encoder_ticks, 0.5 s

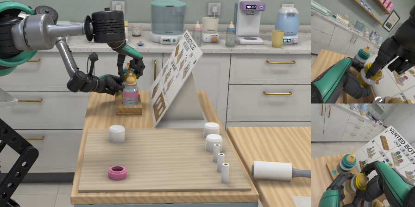R joints 104 45 -107 112 57 -67 78, 519 -118 114, 0 1 -100, 100 -3 0, 45, tips 14 17 124, 24 77 126, 6 77 125, -10 41 57, -22 41 51. L joints 88 -4 -122 91 -164 95 21, 515 -113 65, 80 -48 -36, -52 -86 -1, 49, tips 15 -13 125, 24 -77 125, 6 -77 125, -10 -43 56, -22 -41 51. Torso joints 315. Base. Camera -542 -1703 642, 57 76 -32, 80 -59 2
3233,2565,831,3319,2694,1290,2939,45,14,17,124,24,77,126,6,77,125,-10,41,57,-22,41,51,3052,1998,660,3082,186,3126,2291,49,15,-13,125,24,-77,125,6,-77,125,-10,-43,56,-22,-41,51,315,0,0,2048

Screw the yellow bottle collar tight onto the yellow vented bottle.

3193,2334,876,3110,2809,876,3498,29,17,39,120,23,66,123,6,67,123,-11,42,56,-21,41,51,3055,1998,662,3085,187,3129,2290,35,17,-40,119,22,-63,123,6,-64,122,-10,-43,56,-21,-41,52,313,0,0,2048
